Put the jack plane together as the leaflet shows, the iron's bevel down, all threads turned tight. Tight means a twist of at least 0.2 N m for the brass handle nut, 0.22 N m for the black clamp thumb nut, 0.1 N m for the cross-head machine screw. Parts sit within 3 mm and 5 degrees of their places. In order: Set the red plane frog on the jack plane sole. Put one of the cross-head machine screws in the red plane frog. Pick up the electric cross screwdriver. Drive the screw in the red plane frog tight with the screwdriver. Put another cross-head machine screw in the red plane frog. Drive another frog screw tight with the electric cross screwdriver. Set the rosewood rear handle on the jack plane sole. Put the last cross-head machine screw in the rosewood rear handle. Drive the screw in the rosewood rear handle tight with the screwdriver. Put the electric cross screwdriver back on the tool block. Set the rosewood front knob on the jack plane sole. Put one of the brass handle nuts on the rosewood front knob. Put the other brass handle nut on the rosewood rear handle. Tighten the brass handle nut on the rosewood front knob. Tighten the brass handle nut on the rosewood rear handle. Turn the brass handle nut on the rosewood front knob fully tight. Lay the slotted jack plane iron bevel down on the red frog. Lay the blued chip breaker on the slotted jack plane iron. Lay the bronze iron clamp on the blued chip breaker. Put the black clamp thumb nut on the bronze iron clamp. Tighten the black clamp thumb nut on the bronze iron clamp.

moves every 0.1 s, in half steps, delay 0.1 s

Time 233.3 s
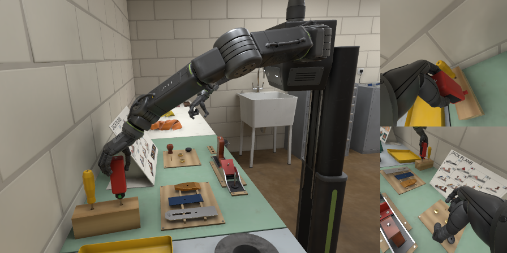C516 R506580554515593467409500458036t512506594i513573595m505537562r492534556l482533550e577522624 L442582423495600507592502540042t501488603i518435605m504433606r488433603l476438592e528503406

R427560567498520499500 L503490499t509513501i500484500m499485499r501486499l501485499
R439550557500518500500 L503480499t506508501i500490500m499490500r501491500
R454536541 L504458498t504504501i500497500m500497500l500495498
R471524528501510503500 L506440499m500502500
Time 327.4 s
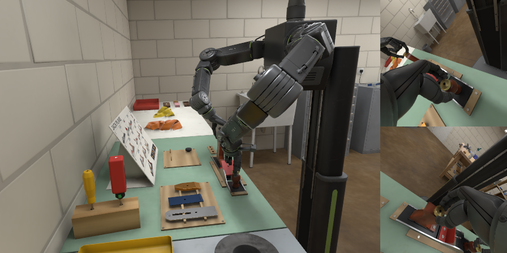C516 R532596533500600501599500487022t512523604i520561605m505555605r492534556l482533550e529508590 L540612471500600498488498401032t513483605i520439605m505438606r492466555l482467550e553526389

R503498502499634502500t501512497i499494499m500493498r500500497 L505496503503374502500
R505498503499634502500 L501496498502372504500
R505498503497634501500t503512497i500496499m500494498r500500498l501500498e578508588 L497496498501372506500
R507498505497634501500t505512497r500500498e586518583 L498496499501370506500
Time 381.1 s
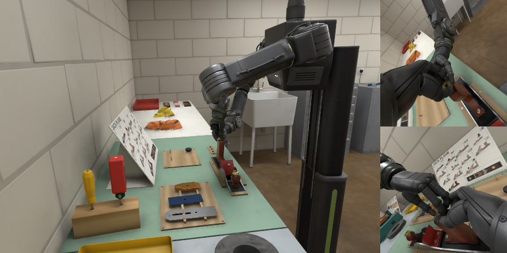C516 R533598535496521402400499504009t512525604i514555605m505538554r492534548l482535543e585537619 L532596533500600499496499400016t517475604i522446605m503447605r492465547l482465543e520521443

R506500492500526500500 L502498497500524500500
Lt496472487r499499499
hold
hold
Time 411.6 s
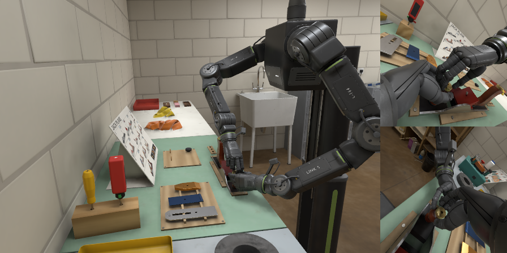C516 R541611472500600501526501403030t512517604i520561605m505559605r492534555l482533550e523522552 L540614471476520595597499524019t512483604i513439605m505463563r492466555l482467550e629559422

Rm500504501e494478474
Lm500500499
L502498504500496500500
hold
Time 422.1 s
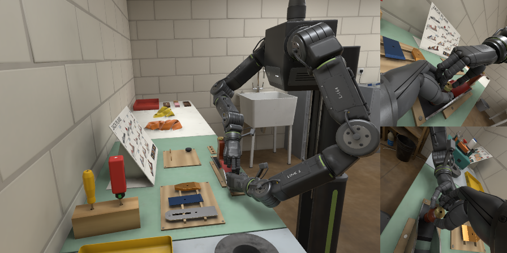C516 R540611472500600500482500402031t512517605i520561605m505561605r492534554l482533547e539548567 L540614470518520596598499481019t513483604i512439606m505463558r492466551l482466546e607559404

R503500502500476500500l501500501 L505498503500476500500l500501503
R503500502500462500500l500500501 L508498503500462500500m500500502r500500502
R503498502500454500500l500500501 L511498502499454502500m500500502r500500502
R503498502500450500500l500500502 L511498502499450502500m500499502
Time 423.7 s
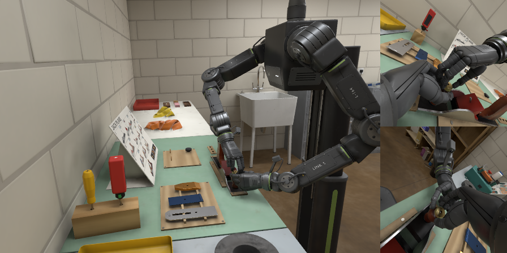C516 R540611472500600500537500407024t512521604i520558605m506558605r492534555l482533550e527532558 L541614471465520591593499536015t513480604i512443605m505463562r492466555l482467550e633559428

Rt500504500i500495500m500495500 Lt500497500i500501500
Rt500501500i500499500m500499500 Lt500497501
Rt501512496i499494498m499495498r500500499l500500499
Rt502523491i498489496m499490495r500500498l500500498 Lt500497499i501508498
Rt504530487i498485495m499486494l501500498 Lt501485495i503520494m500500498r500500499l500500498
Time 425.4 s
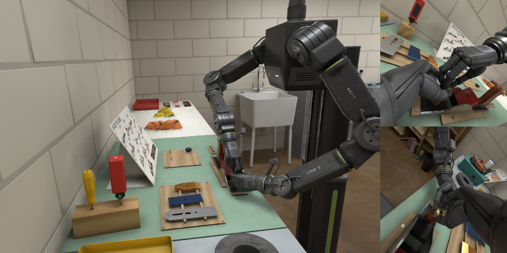C516 R540611472500600500514500401017t509525604i521554605m506555605r492534548l482534544e531537562 L540614470487520597599499514009t513476604i513445605m505463555r492466549l482467544e623559414

R503498502499534502500 L497498505500536500500
R503498502500534500500 L498498503500534500500
R503500502500534500500 L498498503499534502500
R503500502500536500500t511529487i497485494r500501500 L499498502500534500500
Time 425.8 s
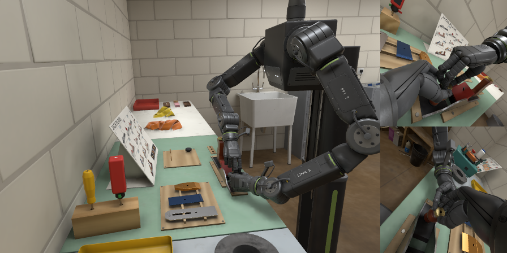C516 R540611472500600500495500400017t508525604i521554605m506555605r491535547l482535543e536544566 L540614471505520598600499495010t513476604i513446605m505463553r492465548l482466544e613559407

R503498502499530502500 L499498502499530502500
L500500500498520499500
hold
Rt511529487
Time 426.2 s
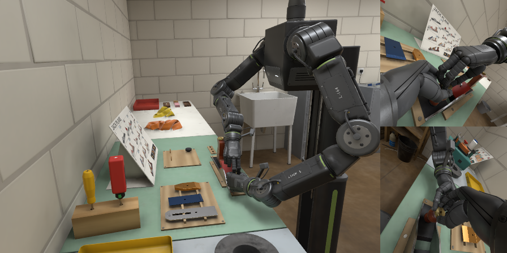C516 R540611472500600500483500401016t510525604i521554605m506555605r491536547l482535543e540548567 L540614470517520596598499483010t514477604i513446605m505463553r492465548l482466544e607558404

hold
hold
Rt509523491i497489496m499490496 Lt502479492i504523491r500499499l500499499
Rt503508498i499496499m500496499 Lt500493498i501508498l500499500
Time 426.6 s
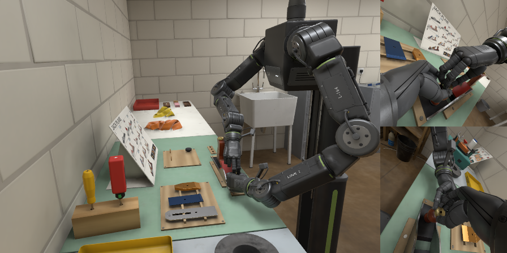C516 R540611472500600500483500402017t511525604i521554605m506555605r491536547l482535543e540548567 L540614470518520596598499482009t513476604i514445605m505463553r492465548l482466543e607558404

Rt499500500i500501500m500501500 L504498505t500501500i499500500r500501500l500500501
Rt499499500i500501500m500501500 Lt500502500i498499500r500501501l500501501
Rt500499500i500502500m500502500 Lt500502500i499499500
Rt500498500i500502500m500502500 Lt500502500i500499500
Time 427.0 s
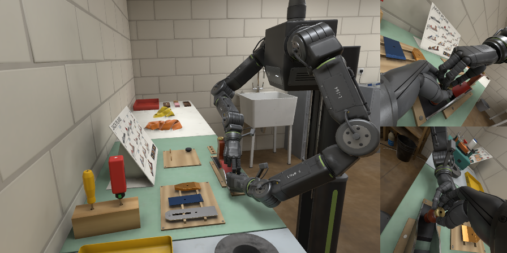C516 R540611472500600500482500402021t510523604i522556605m506557605r491536547l482535543e540548567 L540614470518521596598499482013t513478604i513442606m505463553r492466548l482466544e607558404

Rt501494500i500505500m500506500r500500501l500500501 Lt500506500i500496499m500500501r500500501
R503500502t502494500i499506500r500499504l500499503 Lt500504500i500496499m500501505r500500503l500500501
Rt502496500i499504500m500502500r500499503 Lm500500505l501501504
Ri499501500r500499505l501498504 Li500499500m500500505
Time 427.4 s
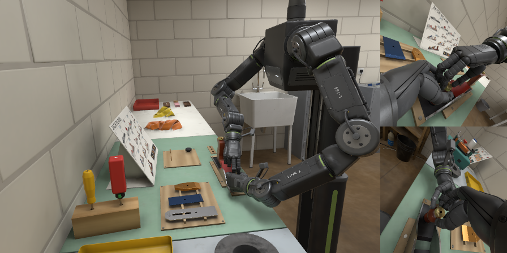C516 R540611472500600500482500402032t511517604i521562605m506562605r492535550l482534545e540548567 L540614470518521596598499482019t513482604i512438605m505464557r492466550l482467545e607558404

Rt501500500i499499500m499499500r500499504l500500503 Lt500500501m500500505r499500503
Rr500499504 Ll500500502
R502500501500498500500r500500502l500500501 L502498501500498500500i500501500m500500502r500500503
R502500501500484500500r500500502l501499502 L505498503502486501500m500500501e531506519
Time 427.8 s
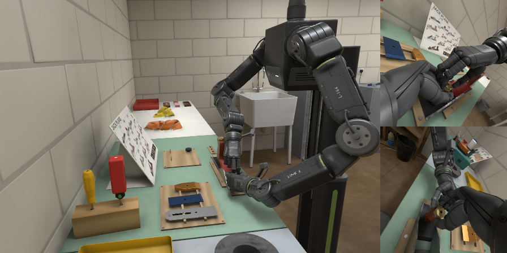C516 R540611472500600500482500402031t512517604i520561605m505561605r492534555l482534548e540548567 L540614470518521596598499482019t513483605i513438605m505464562r491466553l482467549e607558404

R502498501500470500500r500500501 L508498503502470501500m500500501l500500501
R502498501500458500500m501501500 L509500504500458500500r500500501
R503498502501452498500m501502501 L511498502500452500500
R501500503501450498500 L511498502500448500500m499499501
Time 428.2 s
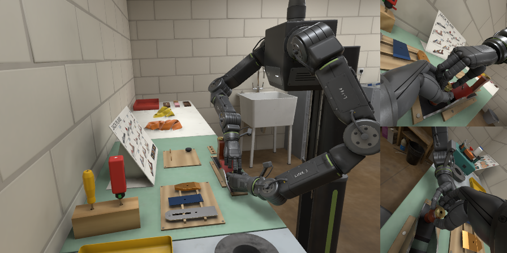C516 R540611472500600500501500400031t512517604i520561605m505560605r492534556l482533550e535542565 L540614471500520598600499500018t513482605i513439605m505464562r492466555l482467550e617559409

R501498503500450500500e456440462 L511498502499448502500
R499500502500450500500m500503501e468454466 L509500504500448500500
R501498503500452500500m500503501 L509500504498450499500
R502498501500466500500m500503501 L509500504498464499500m500500501
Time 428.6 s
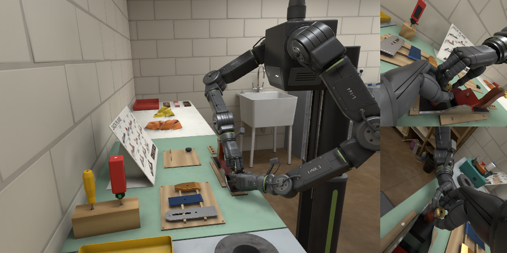C516 R540611472500600500529500404031t512517604i520561605m505560605r492534556l482533550e529534560 L540614470473520594596499528019t513482605i513439605m505463562r492466555l482467550e629559422

R502498501500480500500
Rm500503500
hold
L502498501502498501500m501500500
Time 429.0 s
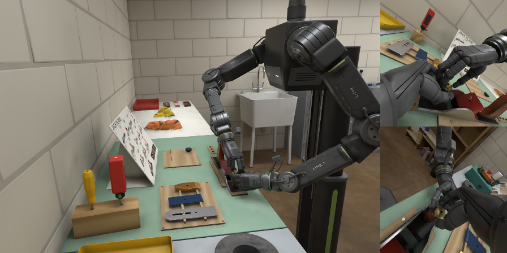C516 R540611472500600500537500407031t512517604i520561605m505561605r492534556l482533550e528533558 L541614471465521591593499536019t513482605i513439605m505463563r492466555l482467550e633559427

Rt500503500i500498500m500499500 Lt500496500i500502501
Rt500505500i500496500m500496500 Lt500494500i500504501
Ri500496500 Li500505500
Rt500504500i500496500m500496500 Lt500495500i500507500
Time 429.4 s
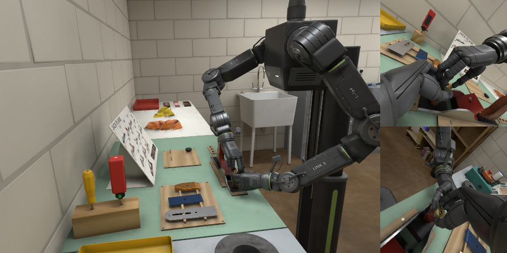C516 R540611472500600500537500407024t512521604i520558605m505558605r492534556l482533550e528533558 L541613471464520591593499537013t513478605i513441606m506463563r492466555l482467550e633559428

Rt500504500i500495500m500495500 Lt500497500i500503500
Rt500504500i499500500 L502500501t501489497i502513497m499500498
Rt501504499i499498499m500498499 Lt502478492i504523491m500500497r500500498l501500498
Rt502516495i499492498m500494497r500500498l500500498 Lt503469486i506531485
Rt503526490i498486496m499488495 Lm500500497r500500498
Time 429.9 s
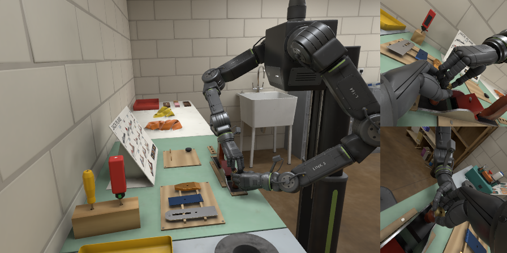C516 R540611472500600500537500407021t512523605i520556605m505556605r492534556l482533550e528533558 L541614471464520591593499537010t513476605i513444606m505463561r492466554l482467549e633559428

Rt503529488i498484495m499486494r500500497 Lt503469486i505530486m500500497r500500498l501500498
Rt504528488m499485494l501500498 Lr500500498
Ri498484495r500500498 Lm500500497r500500498l500500498
R502500501500502500500r500500498l501501498 L502498501500502500500
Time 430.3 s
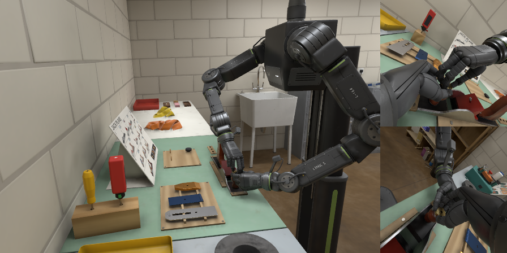C516 R540611472500600500537500407017t512525604i520554605m505555605r492533552l483533547e528533558 L541614471464520591593500537009t513476605i513445605m506463557r492466551l483467547e633559428

R502498501500510500500r500500498l500500498 L502498501498510499500m500500497r500500498l500500498
R502498501500520500500 L500500500498522499500
R502500501500530500500t505528487r500500498l500500498 L498500499500530500500
R502500501500534500500 L497500501500534500500m500499498r500499498l500499499
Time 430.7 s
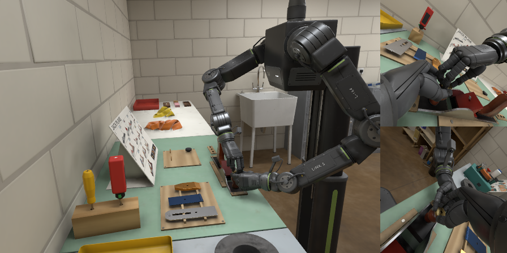C516 R540611472500600500529500404017t511525604i521554605m505555605r492533550l482533545e528534559 L541614470472521594596499529009t513476605i512445605m506463554r492466550l483467545e630559422

R502500501499534502500 L496498502500534500500
R501500503499534502500t507529487r500501498l500501499 L495498504500534500500
R501498503499534502500 L497498505500534500500
R501498503500534500500 L497500505500536500500r499499499l500499499
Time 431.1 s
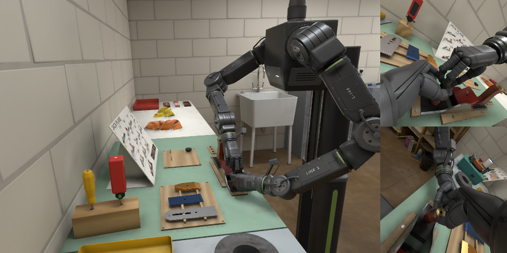C516 R540611472500600500511500401016t509525604i521554606m504554605r492534548l482534544e532539563 L540614470489520597599499511010t513476605i512445605m506462553r492465548l482466544e622559413

R503500502500534500500 L497500505500536500500
R503500502500534500500 L496498502500536500500e441500466
R503500502500534500500t511528487i496484493r500501499l500501499 L496498502500534500500
R503498502499532502500 L497498501500532500500
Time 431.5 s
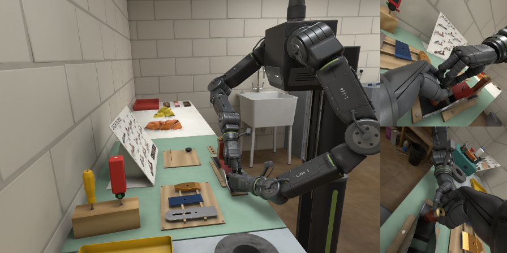C516 R540611472500600500493500400015t507526603i521554605m504554605r492534548l482534543e537545566 L540614471508520598600499492010t513476605i512445605m506462553r491464547l482465543e612559407

R503498502499524502500 L499498502500524500500
hold
hold
hold
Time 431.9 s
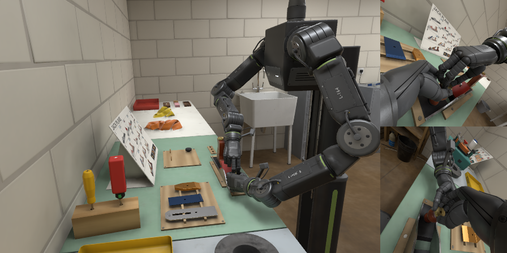C516 R540611472500600500483500401016t510525604i521554605m504554605r492535547l482535543e541549568 L540614470517520596598499482010t513476605i512445605m506462553r491464547l482465543e608559405

Rt511529487r499501500
hold
Rt506515495i498492497m500493497 Lt501483495i503516495
Rt499500500i500499500m500499500r501499500 Lt501500500i500501500
Rt499499500i500501500m500501500 Lt500501500i500499500
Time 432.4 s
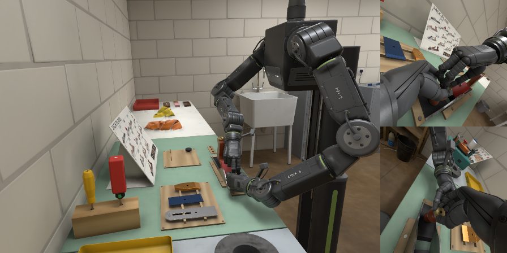C516 R540611472500600500483500401017t511525604i521554605m504555605r491536547l482535543e541549568 L540614470517520596598499482010t513476605i513444605m506462553r491464547l482465543e608559405

Rt499499500i500502500m500501500 Lt500501500i500499500
Rt500499500i500502500m500502500 Lt500502500i500499500
Rt500498500i500503500m500503500 L502500501t500502500i500498500
R503500502t501494500i499506500m500506500r500499502l500499503 Lt499506499i500495499m500501504r500500501l500500501
Rt502495500i499504500m500504500r499499505 Lt499504499i500495499m500500505r501503503l500501505
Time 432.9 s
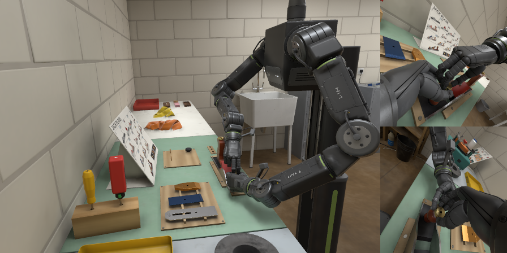C516 R540611472500600500482500402024t510522604i521558605m504558605r492535547l482535543e541549568 L540614470518520596598499482015t513479605i512441606m506462553r491464547l482465543e607559405

Ri499502500m501502500r499499504l500498505 Li500498500m500500505r500502505
Rt502499500l500499503 Li500501500m500500505r500501503l500501502
Rr500501503l500500503 Lm500501504r500500502l500500501
Rr500501503l500500501 Lm500501504r500500502l500500501
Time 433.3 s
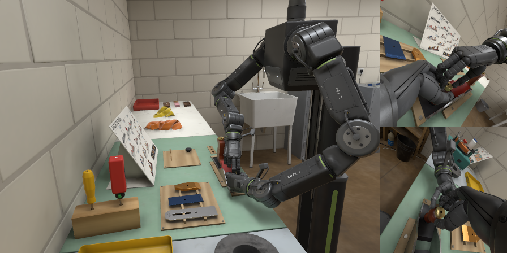C516 R540611472500600500482500402031t512517604i520561605m505561605r492534552l482533547e541549568 L540614470518520596598499482020t513483604i512438605m506463559r491466552l482467547e607559405

R502498501500492500500l501500501 L503498502499492502500m500500502
R502500501500478500500r500500502l501500501 L505498503499478502500r500500502
R502500501500462500500 L508498503500464500500r500500502l501500501
R503498502500454500500l500500501 L509498504500454500500m499500501
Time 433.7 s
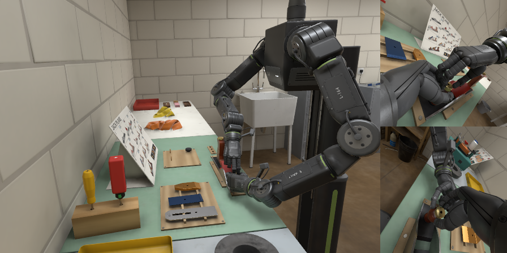C516 R540611472500600500489500401031t512517604i520561605m505560605r492534555l482533549e538546567 L540614470512520597599500488019t513483604i512439605m506463562r492466554l481467548e612559407

R503498502501450498500 L511498502500450500500
R501498503501450498500e445428460 L512498504498448499500l500500501
R499498502500450500500m500503501 L512500504500448500500
R499500502500450500500e467452463 L511500505500448500500l500501501
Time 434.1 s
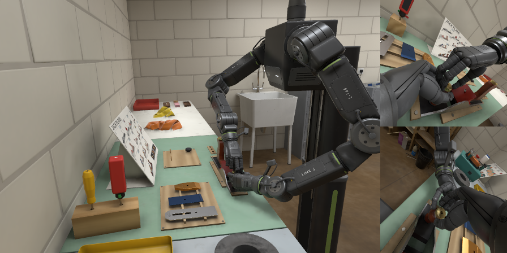C516 R541611472500600500516500401030t512517604i520561605m505559605r492534555l482533550e530536561 L540613471486520597599499514019t513483604i512439605m505464562r492466555l482467549e625559416

R499500502500458500500 L509500504500456500500
hold
R502498501m500503500
hold
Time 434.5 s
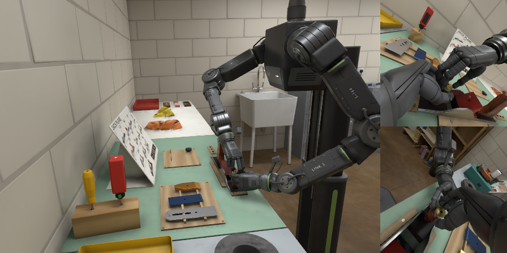C516 R540611472500600500536500407031t512517604i520561605m505560605r492534555l482533550e528532558 L541614471466520592594499535019t513483604i512439605m505463563r492467555l482467550e633559427

hold
Rm500503501 Lm501500500
Rt500504500i500495500m500497501 Lt500496500i500504500
Rm500496500
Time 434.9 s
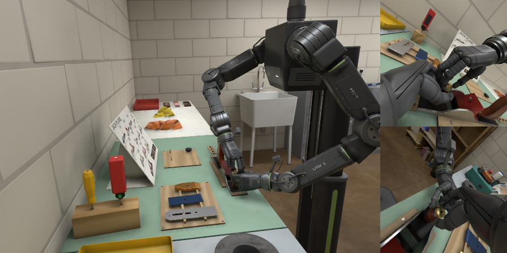C516 R540611472500600500537500407031t512517604i520561605m505561605r492534555l482533550e528532558 L541614470465520591593499536019t513483604i512439605m505464562r492467555l482467550e633559427

Rt500504500i500495500m500495500 Li500504500
Rt500504500i500495500m500495500 Lt500497500i500504500m499500500
Ri500497500m500495500 Lt500497500i500499500
Rt500503500i499500500m500501500
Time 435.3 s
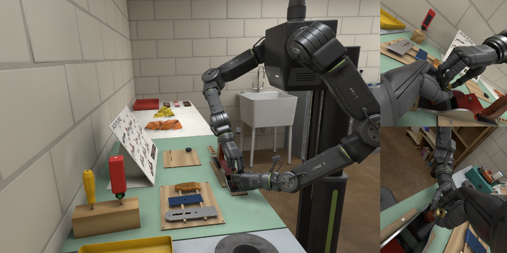C516 R540611472500600500537500407021t513522604i520556606m505556606r492534555l482533550e528532558 L541614471465520591593499536013t513479604i512442605m505464562r492467555l482467550e633559427

Rt500505499i499496499m500497499 Lt500501500i500501500
Rt502516495i498490497m499491496r500500498l500500499 Lt501490497i502513497m500500499r500500499l500500499
Rt503526490i498484495m499485494l500500498 Lt502479493i504524492m500500497r500500498l501500498
Rt503528488i498483494m499484493r500500498l501500498 Lt503471489i505530487
Ri498483494r500500498l501501498 Lm500500497r500500497l501500498
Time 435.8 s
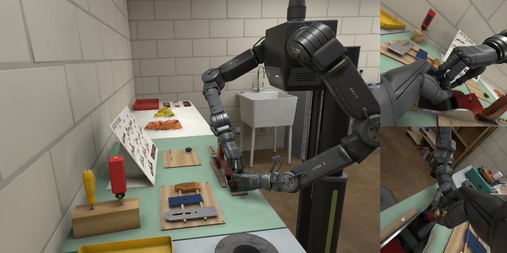C516 R540611472500600500537500407017t512525604i521554605m504554605r492534553l482533548e528532558 L541614471465520591593499536009t513476604i514445605m505463560r492467553l483467548e633559427

Rt504528488i497484494r500500498l501501498 Lt503472488m500500497l501500498
R502498501500506500500r500500498 L502498501499506502500r500500498
R502498501500516500500r500500498l500500498 L500498500500516500500m500500497r500500498l500500498
R502498501500524500500 L498498499500524500500r500500498l500500498
R502498501500530500500r500500498l500500498 L497500501500530500500
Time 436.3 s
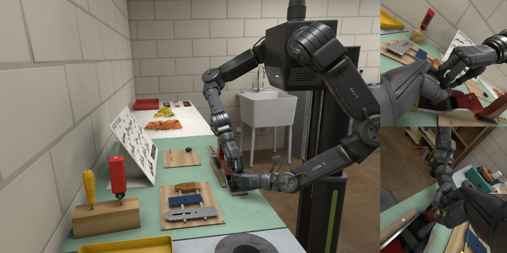C516 R540611472500600500533500406017t511525604i521553605m504555605r492534551l482534545e528533559 L541614470468520593595499532009t513476604i513445605m505463556r492467551l483467546e631559423

R499498502499534502500 L496500502500534500500m500500498r500499498l500499498
R499498502499534502500r500500498l500500498 L495498504500534500500
R499498502499536502500 L495498504500534500500
R499498502499534502500t509529487m500484493r500501498l500501499 L497498505500534500500m500499498r500499499l500499499
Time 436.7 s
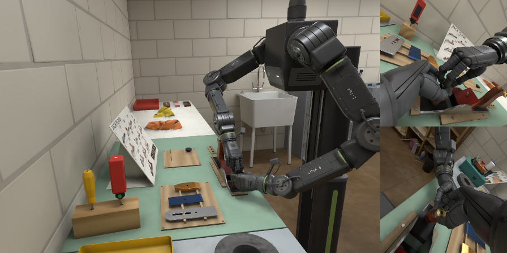C516 R540611472500600500516500401017t508524604i521552605m504555605r492534549l482534544e531538563 L540614470485520597599499516008t513475604i513445605m505463554r492466549l482466544e622559414

R501498503500536500500 L497498505499536502500
R502498501500534500500 L498498506500536500500
R505500503500534500500t510529487m500487494r499501499 L498500506500536500500
R505500503499534502500 L499498509500536500500r499499499l500499499e440500474
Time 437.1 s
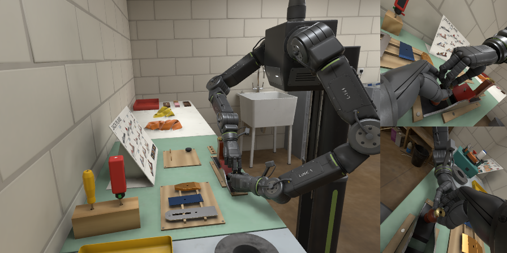C516 R540611472500600501497501400016t508524604i521553605m504552605r492535547l482535543e536544566 L540614470503520598600500497008t513475604i513446604m505462552r492465548l482466543e613558406

R505498503499530502500 L499500509498530499500
Rt513530487i497485494m501488495r500501500
hold
hold
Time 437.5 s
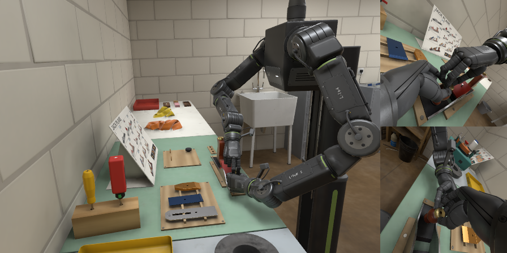C516 R540611472500600500483500401017t509524604i521553605m505553605r491536547l482535543e540549568 L540614469517520596598499483007t513474603i513447604m505462552r491464547l482465543e607558404

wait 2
Rt506516495i498492497m499493497 Lt502487496i502513496
Rt499500500i500499500m500499500 L504498508t500499500i500500501
R504498501t500499500i500501500m500501500 Lt500501500i500499500
R503496502t500499500i500502500m500502500 Lt500501500i500499500
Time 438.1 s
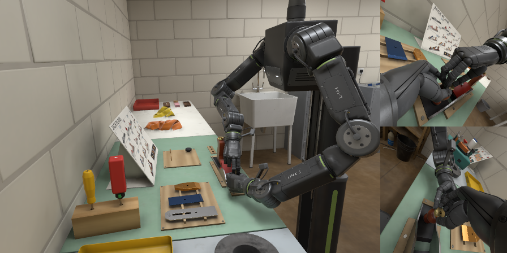C516 R540611472500600500482500402020t509521604i521553605m506554606r491536547l482535543e540549568 L540614469518520596598499482010t513476604i513444605m505462552r491464547l482465543e607558404

R503490502t501499500i500503500m500502500 L504498508t500502499i500500499
R503482502t501498500i500503500m500502500 Lt500502500i500499500
R502466501t502494500i500507500m500507500r500498502l500499503 Lt500510500i500493500m500501504r500500502l500501503
R502450504t502496500i499505500r500499503 L502498501t500509501i500490500m500500505r500501503
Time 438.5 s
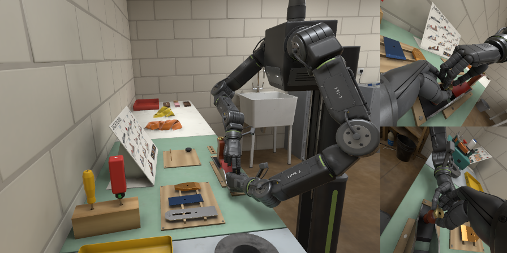C516 R540609472500600500482500402026t510519604i521558605m506558606r491536547l482535543e540548568 L540614470518520596598499482015t512479603i512441605m505463553r491464547l482465543e607558404

R500438510499502497500i499504500m499504500r500498506l501498505 L501494498m500500506r501502504l501502505
R500430524499506494500t501500500r500500504l500500503 L499488497i500498500m500500505r500500504l500500503
R496428551496514488500r500500502 L500480493m500500504r500500503
R494428579494522484500t501500500r500500502l500500501 L498470489499500502500m500500503r500500503l500500501
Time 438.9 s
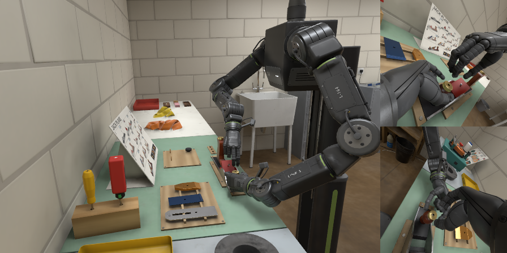C516 R540599475502600499479500402032t512517604i520562605m505562606r492535553l482534548e538544572 L540612470518520596598499482025t512486604i512434605m505463560r492465552l481466547e607557403

R492430604493530478500l500500501e518458612 L499464487493502503500m500500502l500500501
R491436615493534475500e530452622 L500460490485502504500r500500502
R490446617489536473500r500500502l500500501 L501462496474504506500l500500501
R487456615487536474500 L500462500464504509500r500500501l501501502
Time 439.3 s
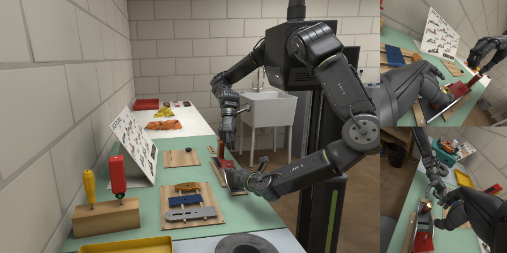C516 R539588491514599494463499407032t512517604i520562605m505562606r492534554l482534549e542538591 L539607468519527594598499481025t512486604i513435605m505463562r492466555l481466549e608552397

R486470609485538475500 L501464503457504509500
R485480606485540475500 L501464506453504511500l501501501
R485486604484540474500 L502464508453504511500
R483490602483540476500 L502462511453506511500
